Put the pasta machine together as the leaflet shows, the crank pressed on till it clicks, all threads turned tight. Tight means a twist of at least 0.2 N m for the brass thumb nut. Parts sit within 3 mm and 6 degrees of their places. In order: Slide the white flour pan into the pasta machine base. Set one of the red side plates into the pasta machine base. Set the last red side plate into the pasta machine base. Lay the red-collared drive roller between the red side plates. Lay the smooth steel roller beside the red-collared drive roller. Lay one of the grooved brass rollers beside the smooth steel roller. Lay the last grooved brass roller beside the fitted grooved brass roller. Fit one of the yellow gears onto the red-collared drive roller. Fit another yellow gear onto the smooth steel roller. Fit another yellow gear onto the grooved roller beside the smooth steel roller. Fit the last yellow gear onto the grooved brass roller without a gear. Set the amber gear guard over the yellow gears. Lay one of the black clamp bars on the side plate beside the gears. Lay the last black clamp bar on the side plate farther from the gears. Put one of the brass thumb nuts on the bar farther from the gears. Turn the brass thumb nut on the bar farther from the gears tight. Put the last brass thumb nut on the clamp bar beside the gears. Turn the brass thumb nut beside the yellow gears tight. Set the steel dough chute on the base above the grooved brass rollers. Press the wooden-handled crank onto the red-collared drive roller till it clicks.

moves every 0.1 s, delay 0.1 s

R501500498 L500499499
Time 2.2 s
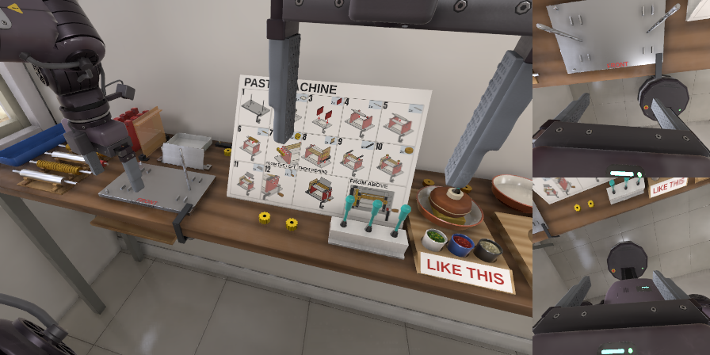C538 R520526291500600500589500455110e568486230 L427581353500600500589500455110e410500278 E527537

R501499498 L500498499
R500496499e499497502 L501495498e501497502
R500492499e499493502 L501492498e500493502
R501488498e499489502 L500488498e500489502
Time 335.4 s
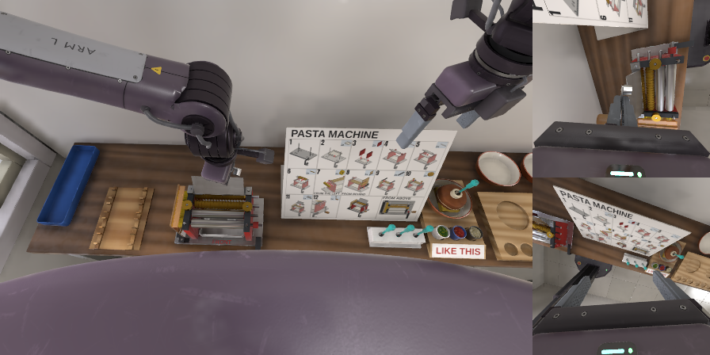C563 R572587316500600500594500535110e620511260 L483633323498596529467526409003e422529306 E500563

L525485479501518504500e528486504
L525484480501518504500
L524484479501517505500
L524484479501517505500e533482498
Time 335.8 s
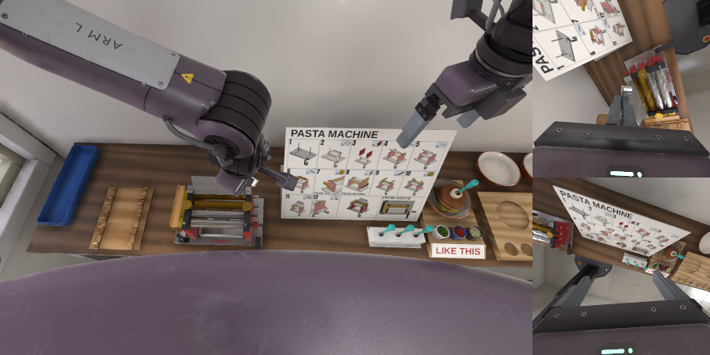C563 R571587316500600500594500535110e620511260 L494626315499595531442524422003e435523308 E500563

L524484479501517505500e533480495
L523487480501517505500e532478492
L520494483501517505500e531481491
L514504487501517505500
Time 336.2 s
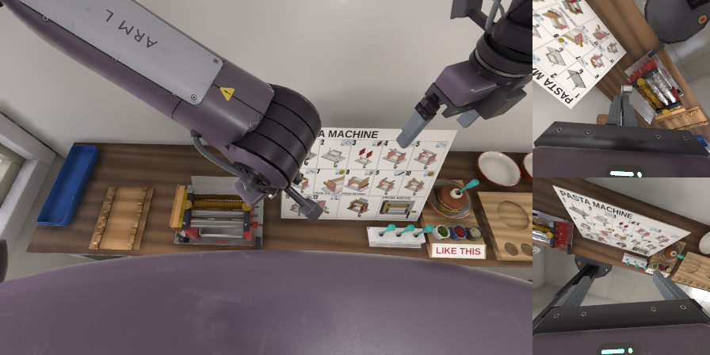C563 R571587316500600500594500535110e620510260 L504620307499595532424520439003e446516306 E500563

L506518493502517506500
L501529498502517505500
L499533500501517505500e513523508
L499534499501517506500
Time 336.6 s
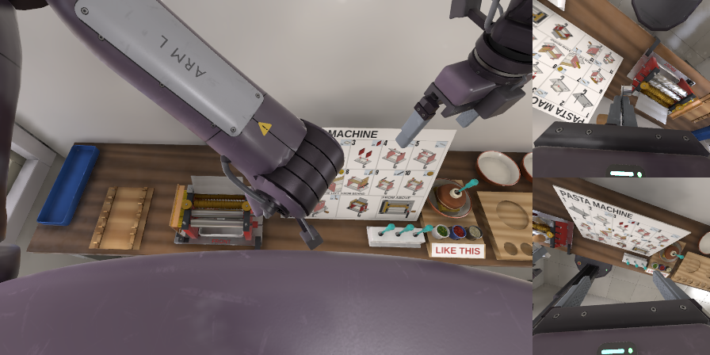C563 R571587316500600500594500535110e620510261 L508629304500594535407513464003e458520307 E500563

L499535499502517506500
L499534498502517506500e510529507
L499534498502517505500e500538510
L497535499501515504500e497543509
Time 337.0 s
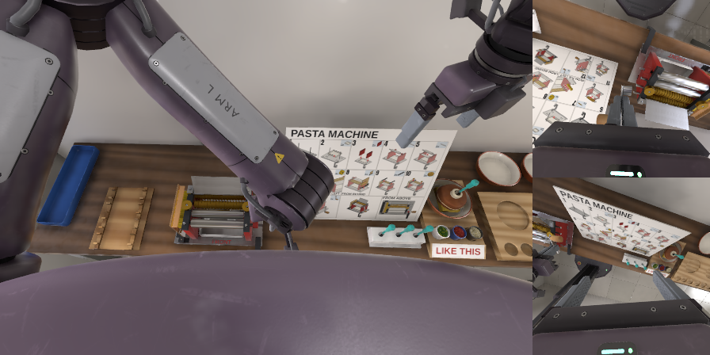C563 R571587316500600500594500535110e620510260 L508645304500593536401504490003e462533310 E500563

L495538500501509503500e492547508
L494536500e487547505
L494528499500501500500e486537502
L496518498e489523501
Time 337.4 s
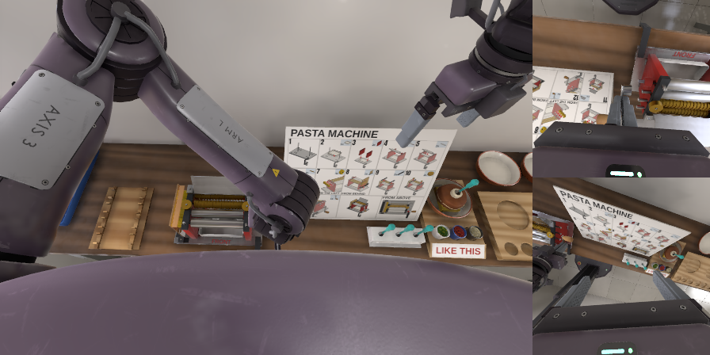C563 R571587316500600500594500535110e620510260 L507661304500593537400500502003e458551312 E500563

Le495511499
L499501498
hold
hold
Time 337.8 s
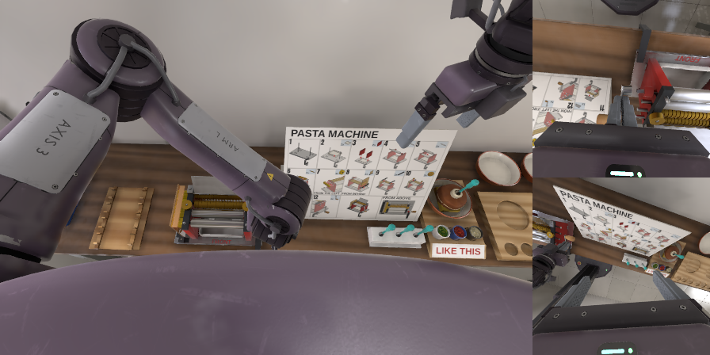C563 R571587316500600500594500535110e620510260 L506665304501593537400500502003e457555312 E500563

L498499500
L496499499
L495499499499500500500
L494499499
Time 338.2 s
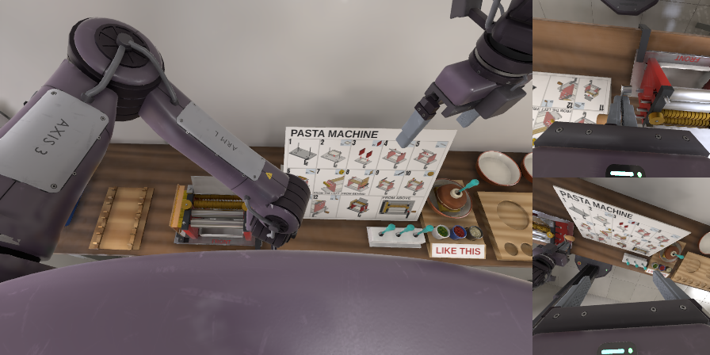C563 R571587316500600500594500535110e620510260 L505665304501593537400500502003e456554312 E500563

L494500498
L494500499
L494499499
L494499499
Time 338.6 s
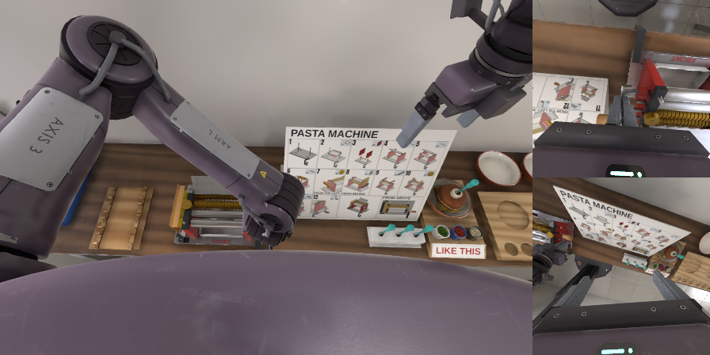C563 R571587316500600500594500535110e620510260 L503665304501593536400500502003e454554313 E500563

L494499499
L494499499
L495499499
L497499499
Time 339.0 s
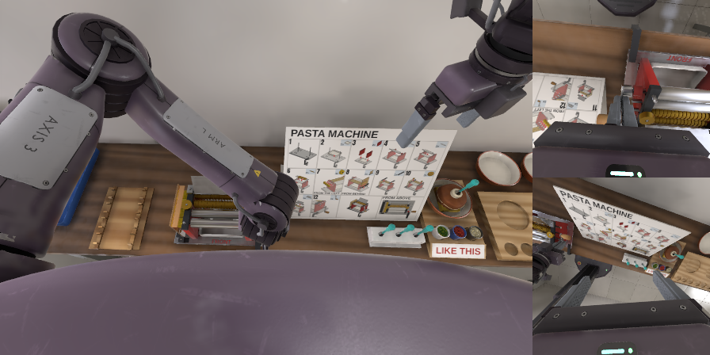C563 R571587316500600500594500535110e620510260 L501665304501593536400500502003e452554313 E500563

hold
hold
L496499499
L494499499
L492499499
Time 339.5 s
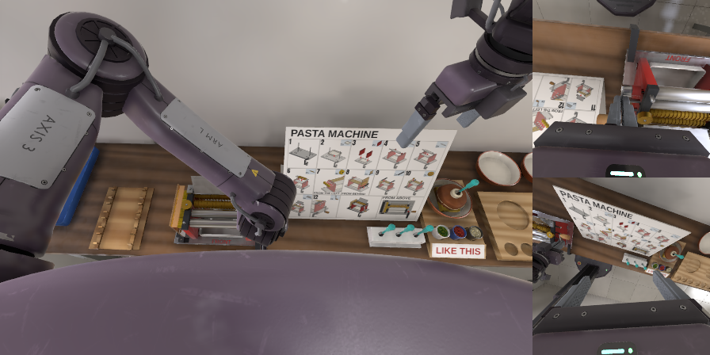C563 R571587316500600500594500535110e620510260 L500665304501593536400500502003e451553313 E500563

L490500499
L487500499
L486500499
L486501499
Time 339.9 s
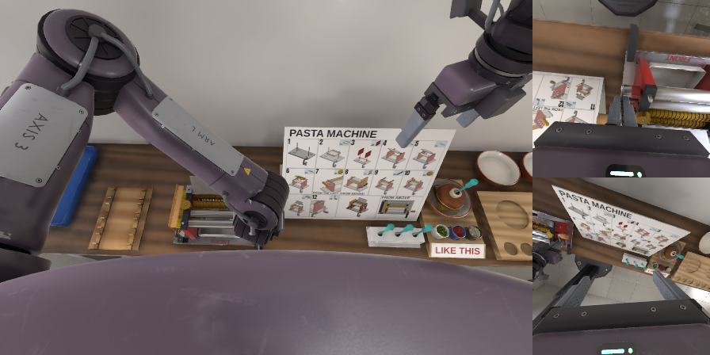C563 R571587316500600500594500535110e618510260 L498664304503593536400502502003e447553313 E500563

L486501499
hold
hold
L491501499
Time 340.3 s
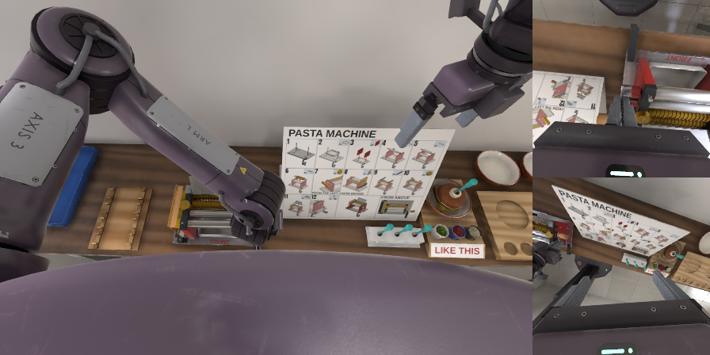C563 R570587316500600500594500535110e618510261 L498664304504593536400503503003e446552313 E500563

L496501499
L499501499
L501501498
L503500498
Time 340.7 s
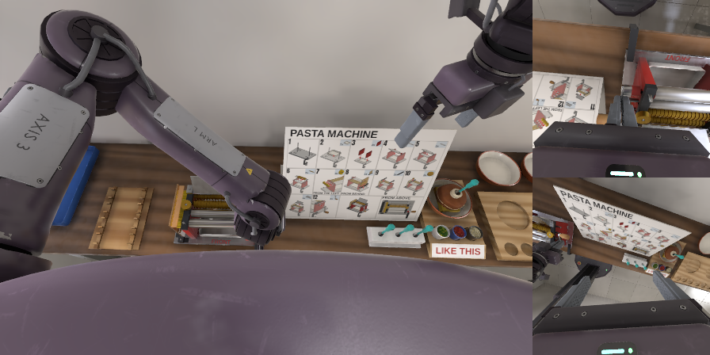C563 R571587316500600500594500535110e619510261 L500665304502593536400501502003e450553313 E500563

L503499499
L501499499
L498499499
hold
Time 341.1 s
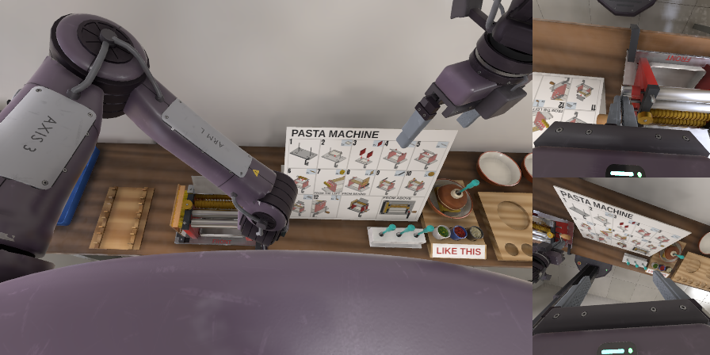C563 R571587316500600500594500535110e620510260 L501665304501593536400500502003e451554313 E500563

hold
hold
L499499499500500500510
L500499499500500500509
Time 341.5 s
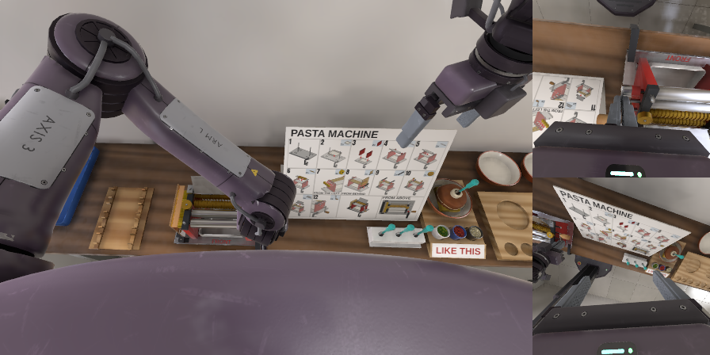C563 R571587316500600500594500535110e620510260 L501665304501593536400500502003e451554313 E500563

L501499499
L501499498
hold
hold
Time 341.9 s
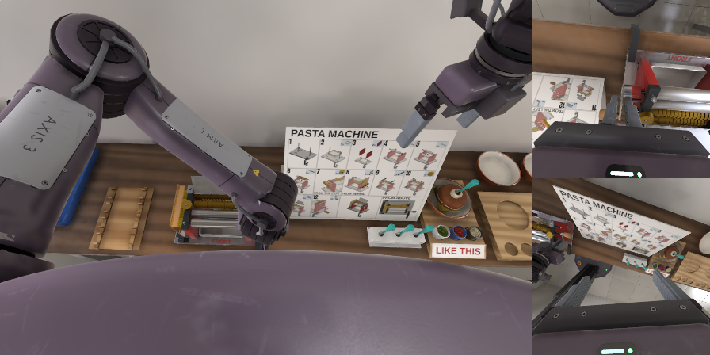C563 R571587316500600500594500535110e620510260 L501665304501593536400500502012e452554313 E500563

hold
L499498498
L499491496
L499483493
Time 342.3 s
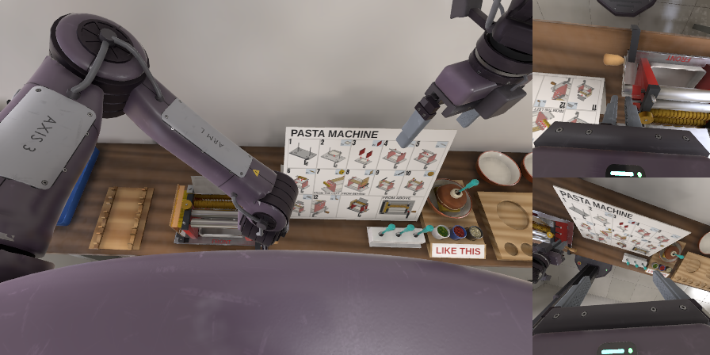C563 R571587316500600500594500535110e620510260 L501663304501593536400500502012e452553313 E500563

L499478491
L499474489
L498469488e502480500
L499466488e508470498
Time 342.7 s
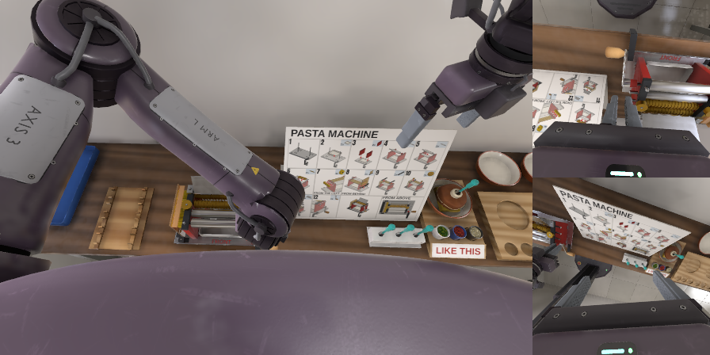C563 R571587316500600500594500535110e620510260 L501652300501593536400500502012e452547313 E500563

L499470490e511467496
L499478492e508472496
L499488495e505484497
hold
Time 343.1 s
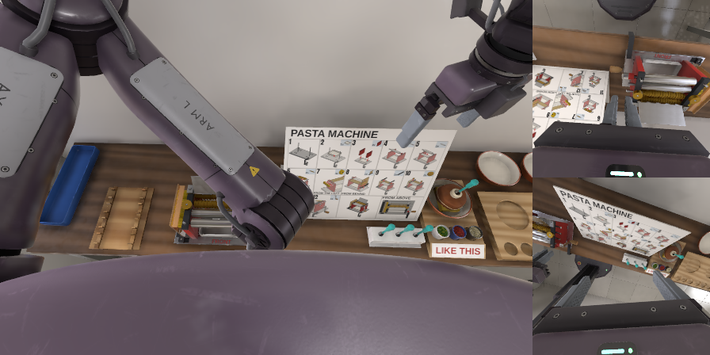C563 R571587316500600500594500535110e620511261 L501642297501593536400500502012e456535312 E500563

hold
hold
hold
hold
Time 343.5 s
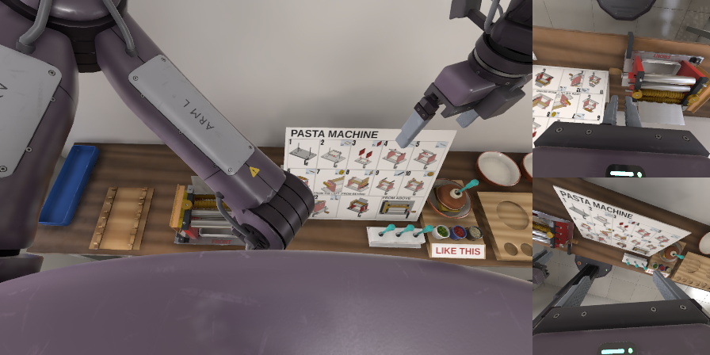C563 R571587316500600500594500535110e620510260 L501642296501593536400500502012e456535311 E500563

hold
hold
L502509497
L504521494
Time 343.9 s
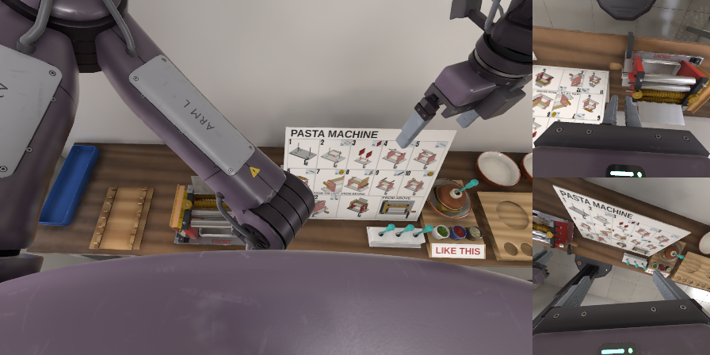C563 R571587316500600500594500535110e620511261 L502644296501593536400500502012e457536312 E500563

L507532491
L509539490
L510543489e512544498
L510543490e504552495
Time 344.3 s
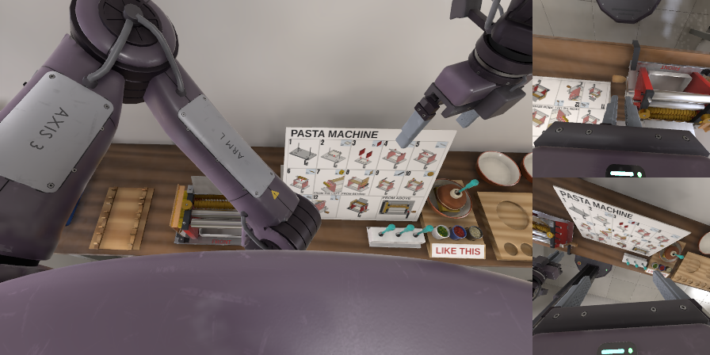C563 R571587316500600500594500535110e620510260 L506661293501593536400500502012e465552311 E500563

L508541491e497550494
L506537493e492546492
L504532496e489538492
L501528499e488530493
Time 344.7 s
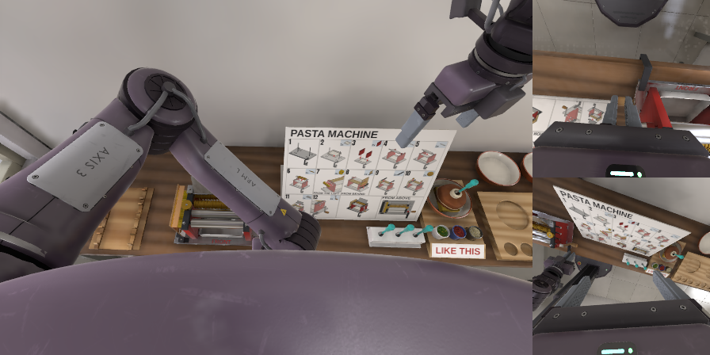C563 R571587316500600500594500535110e620510261 L509677290500593536400500502012e462572307 E500563

L500523501e488523494
L499519502e487519494
L500511503e489512496
L499503504e491505499
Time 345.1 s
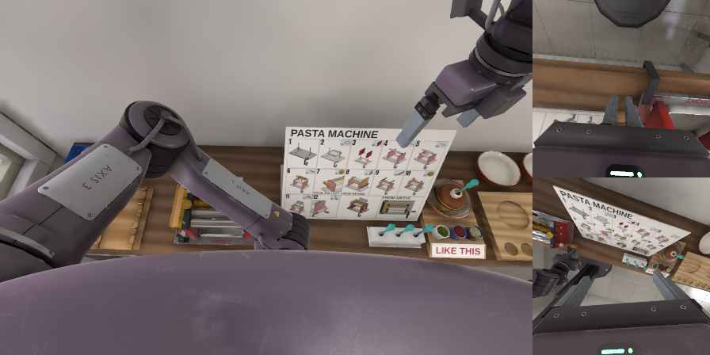C563 R571587316500600500594500535110e620510260 L509686291500593536400500502012e457581305 E500563

L499499504e492503500
L500499504e493503500
L500499504e495501500
L499499504
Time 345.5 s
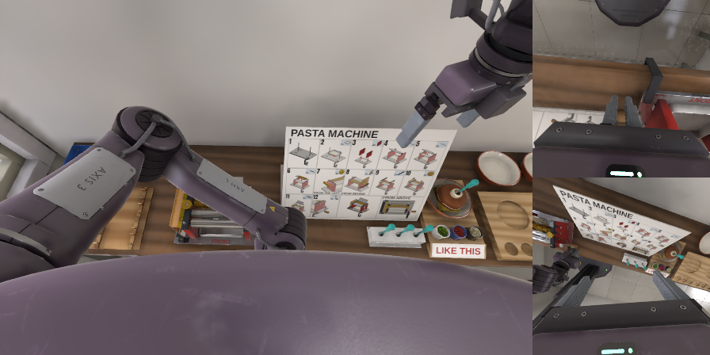C563 R571587316500600500594500535110e620510260 L509686293501593536400500502012e455582305 E500563

L499499504
L499499504
hold
hold
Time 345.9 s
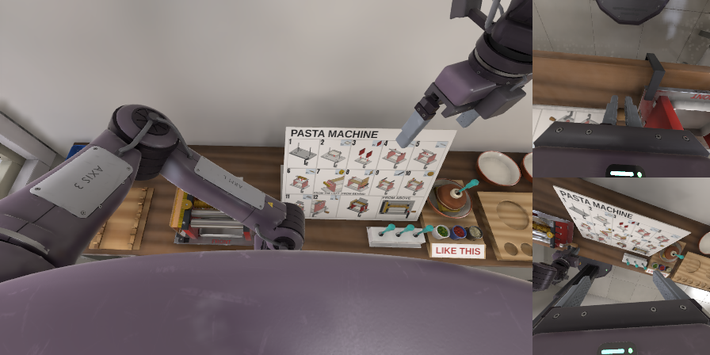C563 R571587316500600500594500535110e620510260 L509686295501593536400500502012e454581305 E500563

hold
L499499495
L499497491
L499489491
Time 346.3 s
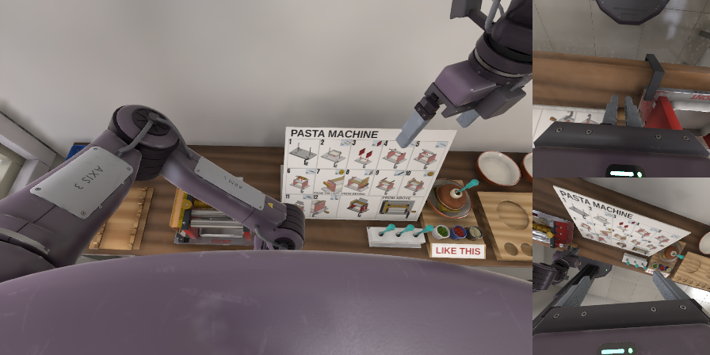C563 R571587316500600500594500535110e620510260 L509685294501593536400500502012e454582305 E500563

L499479493
L498470494
L498464495500500500533e506480508
L497458498e514462513
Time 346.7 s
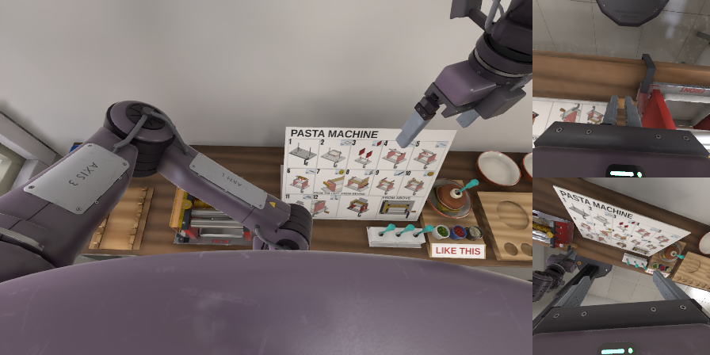C563 R571587316500600500594500535110e620510260 L509673291501593536400500502012e454577307 E500563

L496453501e516448514
L494452502e515439511
L492454502e511437506
L492462502e506449503
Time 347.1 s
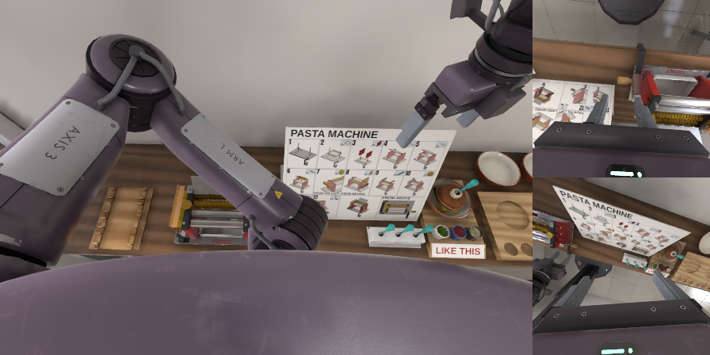C563 R571587316500600500594500535110e620510260 L507653292501593536400500502045e460552312 E500563

L494473501e503464499
L497486500e500481499
hold
hold
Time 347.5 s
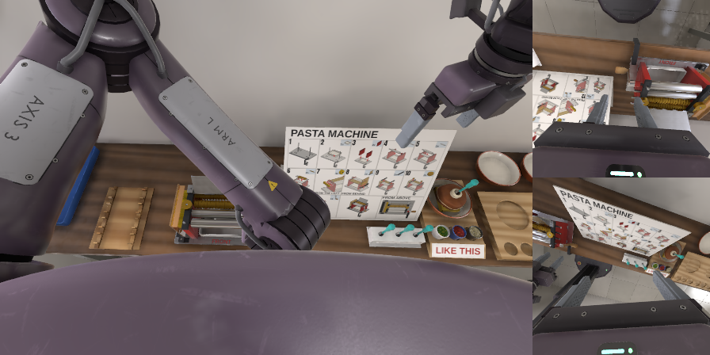C563 R571587316500600500594500535110e620510261 L506645293501593536400500502045e461542312 E500563

hold
hold
hold
hold
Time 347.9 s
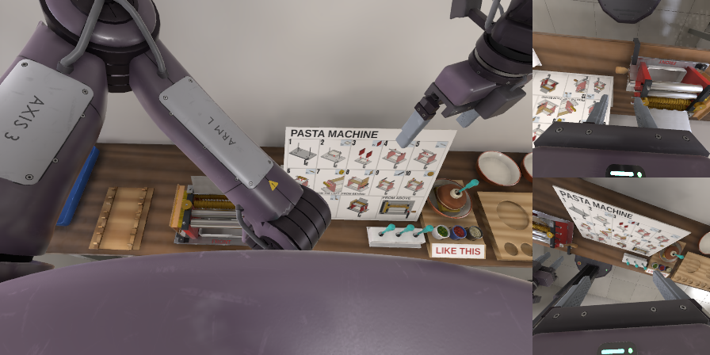C563 R571587316500600500594500535110e620510260 L506645293501593536400500502045e461542311 E500563

hold
hold
hold
hold
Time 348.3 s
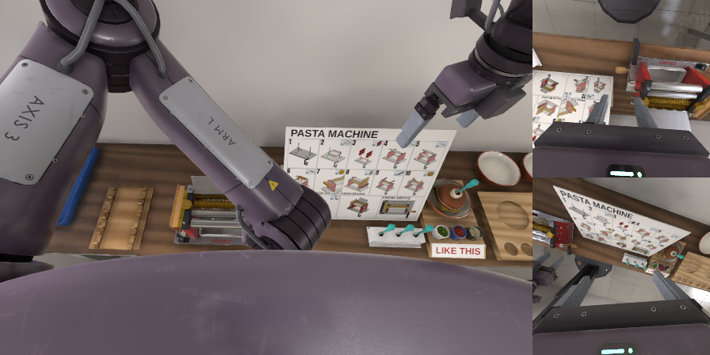C563 R571587316500600500594500535110e620510260 L506645293501593536400500502045e461542311 E500563

done
